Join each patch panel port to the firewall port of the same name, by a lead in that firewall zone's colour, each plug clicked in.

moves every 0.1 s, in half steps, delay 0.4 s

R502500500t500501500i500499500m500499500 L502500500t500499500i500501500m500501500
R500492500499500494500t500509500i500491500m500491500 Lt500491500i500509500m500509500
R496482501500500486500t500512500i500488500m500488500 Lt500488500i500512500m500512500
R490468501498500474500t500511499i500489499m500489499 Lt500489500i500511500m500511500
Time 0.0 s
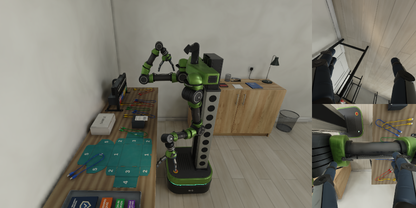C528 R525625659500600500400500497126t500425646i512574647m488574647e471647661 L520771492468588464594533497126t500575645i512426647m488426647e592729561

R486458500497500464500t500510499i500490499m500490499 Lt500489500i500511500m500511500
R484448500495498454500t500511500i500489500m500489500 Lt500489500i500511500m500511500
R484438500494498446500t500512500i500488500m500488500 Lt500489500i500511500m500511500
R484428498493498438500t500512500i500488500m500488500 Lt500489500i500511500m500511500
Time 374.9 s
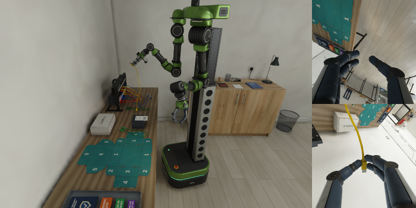C528 R447608653445544429551450430006t500487644i512509646m488512647e551632670 L539669501476588459593533517022t500520646i512481647m488481647e594628583

R552466626510502503500
R560462620512500503500
R564458615514500503500
R564458615514500501500
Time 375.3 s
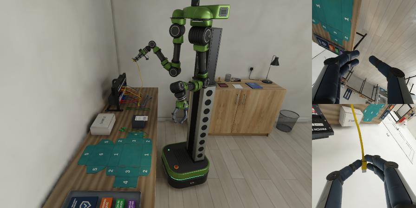C528 R451603674442540429554454429006t500487644i512509646m488512647e547632671 L539669501476588459593533517022t500520646i512481647m488481647e594628583

R560460618516500501500
R554464622516498501500
R550466624518496499500
R546468625518496499500
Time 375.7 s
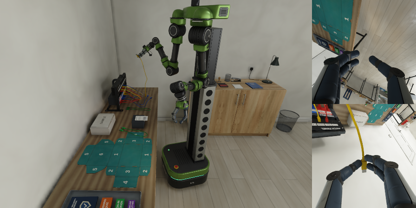C528 R459598694441543432554459427006t500487644i512509646m488512647e541631678 L539669501476588459593533517022t500520646i512481647m488481647e594628583

R543470627518496499500
R539472631518494499500
R535474635518492497500
R529476638518492497500
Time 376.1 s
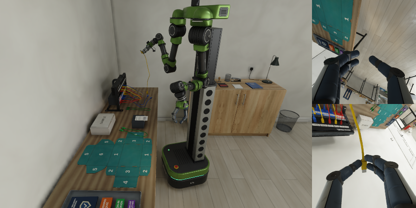C528 R468592713441548436555466424006t500487644i512509646m488512647e536628692 L539669501476588459593533517022t500520646i512481647m488481647e594628583

R525478640518490497500
R522482642520490499500
R521482640522490501500
R521484634522492501500
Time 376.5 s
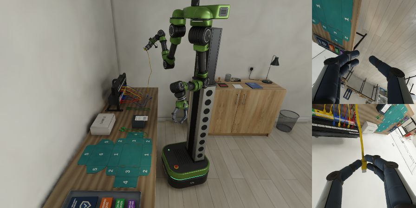C528 R474588734443555439557473423006t500487644i512509646m488512647e534622708 L539669501476588459593533517022t500520646i512481647m488481647e594628583

R520484624522492501500
R516486611520494501500
R515486601518494503500
R512488587516494503500
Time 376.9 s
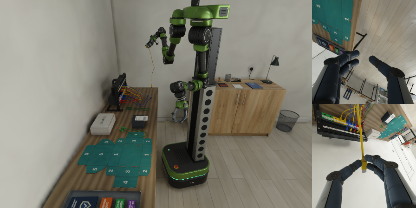C528 R477585757447561441562480424006t500487644i512509646m488512647e533614724 L539669501476588459593533517022t500520646i512481647m488481647e594628583

R511490577516494503500
R510492565514496505500
R510492553514498505500
R507494539
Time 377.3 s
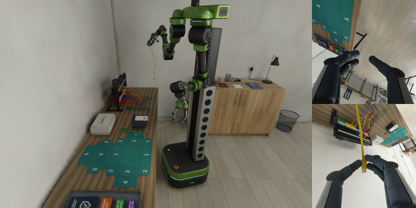C528 R480583777449567446565489425006t500487644i512509646m488512647e534605734 L539669501476588459593533517022t500520646i512481647m488481647e594628583

R506494528508500503500
R505496516
hold
hold
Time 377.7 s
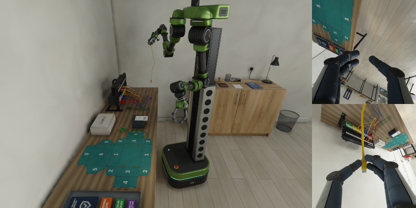C528 R481582788449570449568496427006t500487644i512509646m488512647e535599740 L539669501476588458593533517022t500520646i512481647m488481647e594628583

hold
hold
hold
hold
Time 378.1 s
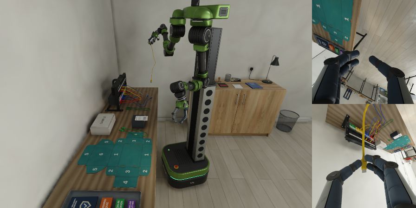C528 R482582792448571452568499427006t500487644i512509646m488512647e535597742 L539669501476588458593533517022t500520646i512481647m488481647e594628583

R502498494
hold
hold
hold
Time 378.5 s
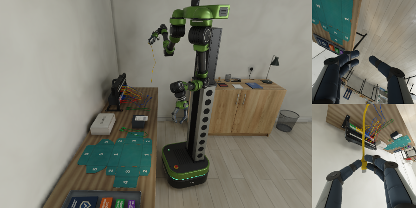C528 R482582793448571452568499426006t500487644i512509646m488512647e535597742 L539669501476588458593533517022t500520646i512481647m488481647e594628583

hold
hold
R502504498e500506500 L502506498e500506500
R502518498e500520500 L502520498e500520500
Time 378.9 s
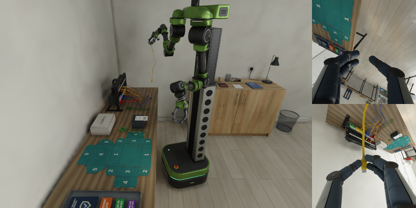C528 R482582792448571452568499426006t500487644i512509646m488512647e535598742 L539669501476588458593533517022t500520646i512481647m488481647e594628583

R502536496e500538498 L502540498e502538500
R502554496e502554496 L502558498e502550500
R502564498e502562494 L500568498e502556502
R502564498e502562496 L500568498e502556500
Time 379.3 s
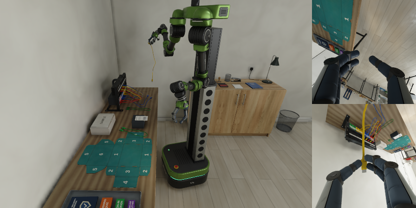C528 R482582792448571452568499426006t500487644i512509646m488512647e535598742 L539669501476588458593533517022t500520646i512481647m488481647e594628583

R502560498e500560498 L500562498e502556500
R502554498e500556500 L502556498e502556500
R502552498e500556500 L502554498e502556500
R502548498e500554502 L502550498e500556500
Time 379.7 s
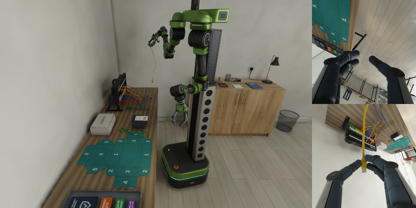C528 R482590792448571452568499426006t500487644i512509646m488512647e535605741 L539677501476588459593533517022t500520646i512481647m488481647e594634584

R502538496e500546506 L502540498e500554498
hold
hold
hold
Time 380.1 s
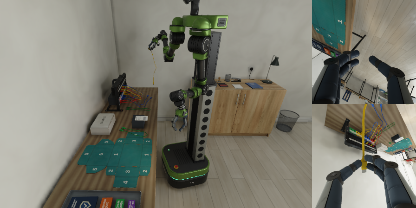C528 R482599792448571452568499426006t500487644i512509646m488512647e535614741 L539687501476588458593533517022t500520646i512481647m488481647e594643584

hold
hold
hold
hold
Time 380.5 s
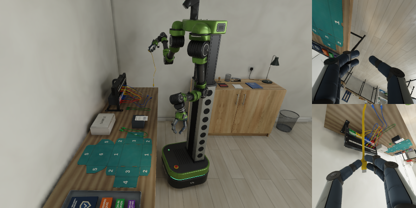C528 R482604792448571452568499426006t500487644i512509646m488512647e535620742 L539691501476588458593533517022t500520646i512481647m488481647e594650583

hold
hold
hold
R502498498
